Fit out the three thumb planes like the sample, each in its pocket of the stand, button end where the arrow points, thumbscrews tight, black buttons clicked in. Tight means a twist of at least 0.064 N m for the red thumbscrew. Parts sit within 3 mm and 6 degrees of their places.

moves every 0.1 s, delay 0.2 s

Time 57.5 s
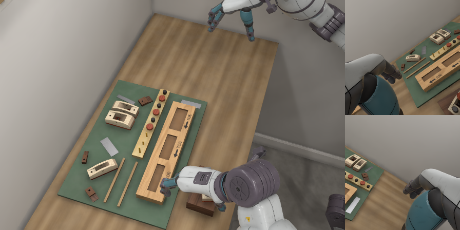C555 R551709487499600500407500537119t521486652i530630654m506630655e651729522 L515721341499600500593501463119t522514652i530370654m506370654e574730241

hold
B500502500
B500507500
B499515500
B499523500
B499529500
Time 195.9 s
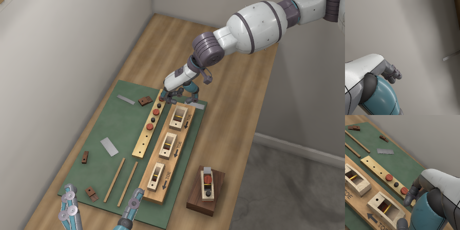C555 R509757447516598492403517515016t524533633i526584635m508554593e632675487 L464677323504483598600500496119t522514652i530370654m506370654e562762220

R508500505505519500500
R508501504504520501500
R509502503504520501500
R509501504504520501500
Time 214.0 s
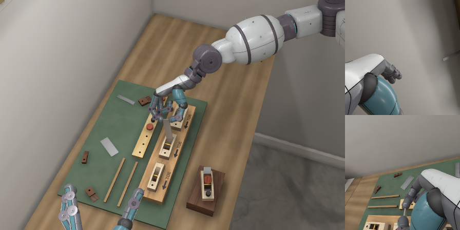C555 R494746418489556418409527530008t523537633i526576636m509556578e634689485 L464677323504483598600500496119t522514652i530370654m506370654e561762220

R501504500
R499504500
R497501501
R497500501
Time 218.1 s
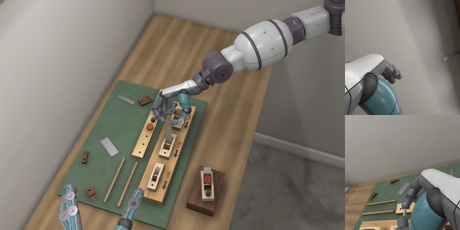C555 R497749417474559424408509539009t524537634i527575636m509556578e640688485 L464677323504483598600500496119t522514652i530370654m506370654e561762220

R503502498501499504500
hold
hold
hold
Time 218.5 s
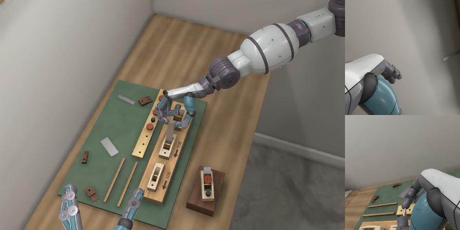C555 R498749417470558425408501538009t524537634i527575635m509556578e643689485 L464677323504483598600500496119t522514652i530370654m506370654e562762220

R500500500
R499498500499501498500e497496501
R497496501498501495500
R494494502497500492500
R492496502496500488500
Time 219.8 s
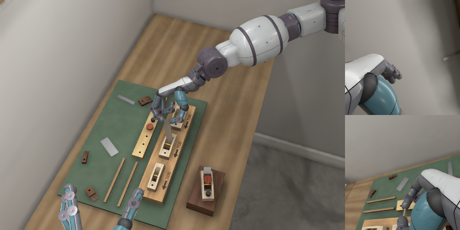C555 R495747418483557420411527538009t524537634i527575635m509556578e635686485 L464677323504483598600500496119t522514652i530370654m506370654e561763220

R499504500
R499505500
R499503501
R499501501
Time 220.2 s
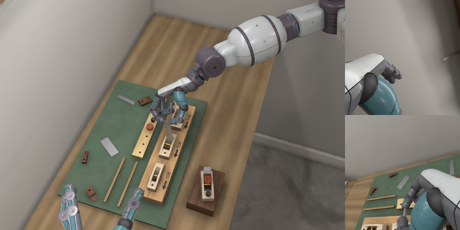C555 R495748417486557419411528536009t524537634i527575635m509556578e634687485 L464677323504483598600500496119t522514652i530370654m506370654e561763220

R498500501
R498500500501500501500
R502500499502500505500
R507500498503500510500
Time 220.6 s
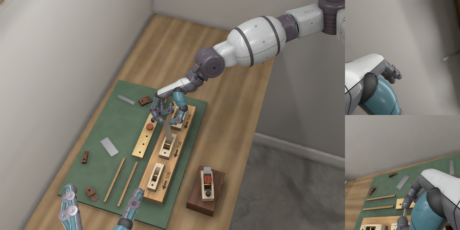C555 R494749417486557419411528536009t524537634i527575635m509556578e633687485 L464677323504483598600500496119t522514652i530370654m506370654e561763220

R510502498504500513500
R510502497504500513500
R508503497503500510500
R506504497502500507500
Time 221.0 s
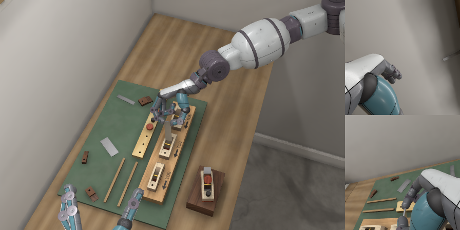C555 R496749417478559422408513537009t524537634i527575635m509556578e639687485 L464677323504483598600500496119t522514652i530370654m506370654e561763220

R503503498501500504500
hold
hold
hold
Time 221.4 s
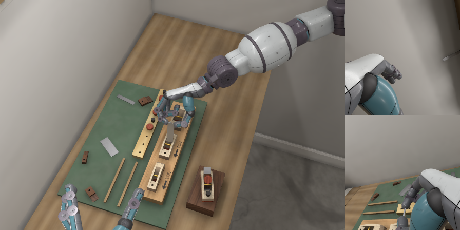C555 R498750416472559424407504537009t525537634i527575635m509556578e642688485 L464677323504483598600500496119t522514652i530370654m506370654e561763220

R500503500
R500506501500499501500
R501510502500498501500
R502513504500498502500e498500500
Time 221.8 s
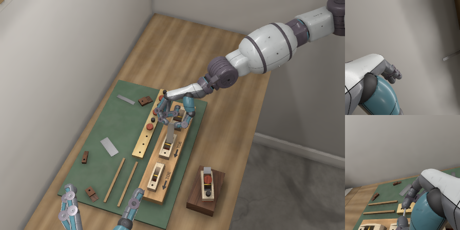C555 R498751416472559424407504537009t525537634i527575635m509556578e642688485 L464677323504483598600500496119t522514652i530370654m506370654e561763220

R502513505501498502500
R501512506501497502500
R501512505501497502500
R501512505500497502500
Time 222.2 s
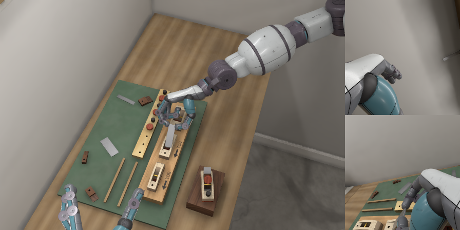C555 R499755418473559424406501534009t524537634i527574635m509556578e641689485 L464677323504483598600500496119t522514652i530370654m506370654e561763220

R501509502500498502500t500510496i501492496
R500508499
R499506497
R499505497
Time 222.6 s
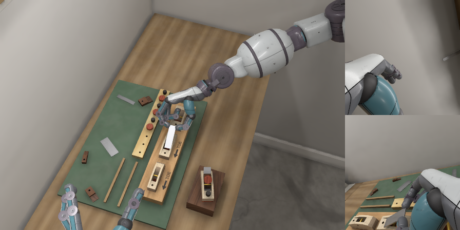C555 R499760419475558423405499530009t524537634i527574635m509556578e642695483 L464677323504483599600500496119t522514652i530370654m506370654e561763220

hold
hold
hold
Rt501505498i501496498
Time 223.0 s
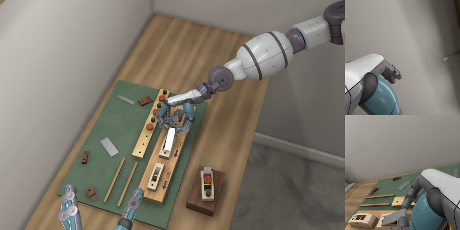C555 R499761418474558423405499530008t523537634i527574635m509556578e642695483 L464677323504483598600500496119t522514652i530370654m506370654e561763220

Rt500500499i500499500
Rt500499500i500501500
hold
Rt500499500i500501500
hold
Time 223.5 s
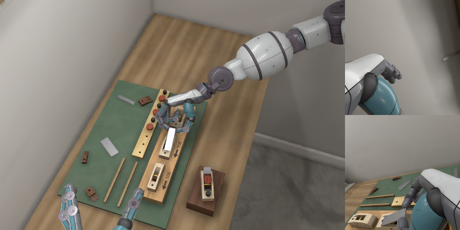C555 R499761419474558423405499531011t523535634i526576635m509556578e642695483 L464677323504483598600500496119t522514652i530370654m506370654e561763220

Rt500495500i499505499m500500501
Rt501494500i499508500m500499506
Rt501497499i499507500m500500507
R500501500t501501499i500503500m500500507
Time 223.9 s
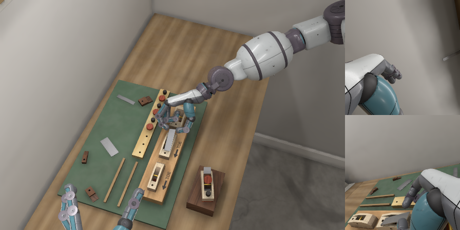C555 R499761419474558423405499530019t524530634i526582635m509555582e642695483 L464677323504483598600500496119t522514652i530370654m506370654e561763220

Rt500503499m500500507
Ri500499500m500499506
Rm500499505
Rt500501500m500499503
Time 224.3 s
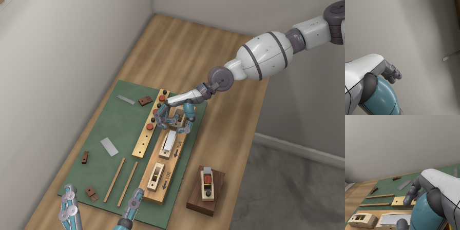C555 R499762419474558423405499530017t524532633i526584635m509555590e642696483 L464677323504483598600500496119t522514652i530370654m506370654e561763220

hold
R500498500t500496500i499504500m500500501
R500494500
R498489500502499501500
R494485500504498501500e493486504
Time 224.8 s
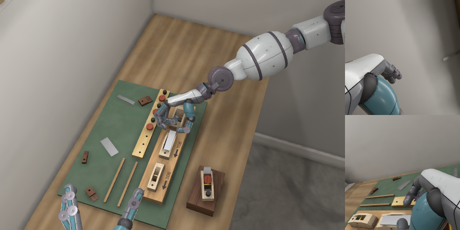C555 R499761419474558423405499531020t524530633i525586635m509554593e642695483 L464677323504483598600500496119t522514652i530370654m506370654e561763220

R487484500507497502500
R478485500511494504500
R472488499514492505500
R468489499516490505500
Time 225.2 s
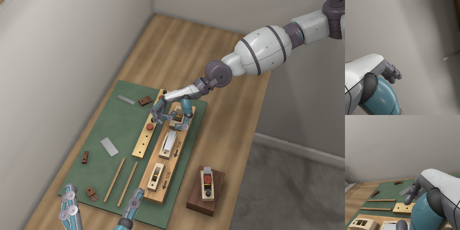C555 R493754419476566429403491524022t524529633i525587635m509554593e637691484 L464677323504483598600500496119t522514652i530370654m506370654e562763220

R467491500517490505500
R467493499517489504500e464497496
R467496500517489504500
R467498500517488503500
